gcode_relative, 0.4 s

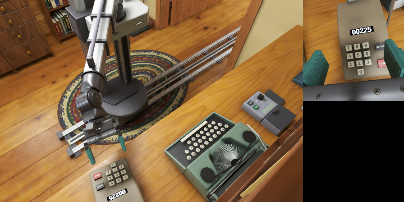R 755 -445 172, 84 -20 -51, -23 -97 0, 94. Camera 1054 -498 828, -47 36 -81, 62 79 0

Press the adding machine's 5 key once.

G91 G1 X0.1 Y0.1 Z30.7 A0.3 B0.9 C0.0 S94.0
